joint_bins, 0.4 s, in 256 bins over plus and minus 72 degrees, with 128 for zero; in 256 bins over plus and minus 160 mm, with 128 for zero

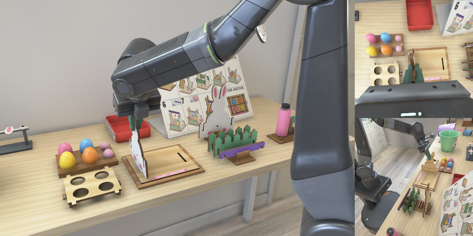R joints -39 22 93 -24 48 52, 533 215 934, 44 -4 -90, 0 -100 5, 6. Torso joints 309. Base. Camera -161 417 1269, 83 -39 -40, -43 -90 1

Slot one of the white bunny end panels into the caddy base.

131 127 130 131 124 125 0 128 128 128 128
